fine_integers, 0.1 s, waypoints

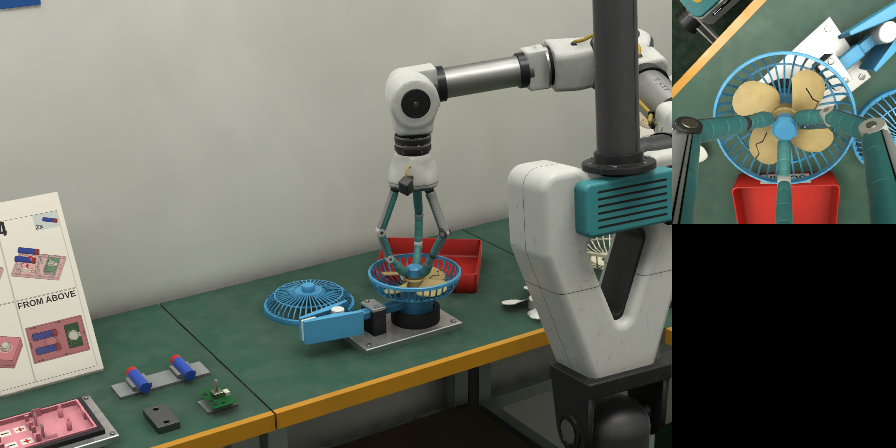R 494 35 908, 0 0 -100, 91 42 0, 26, tips 0 -19 198, 17 9 199, -17 10 199. Camera -1064 831 1624, 87 -36 -34, -40 -91 -4
49366,3526,90796,-16948,-26393,-14,2608,0,-1914,19837,1736,909,19892,-1685,1000,19901

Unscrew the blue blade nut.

49444,3706,90796,-28308,-13503,-26,3069,0,-2150,19841,1921,1018,19901,-1942,1124,19906
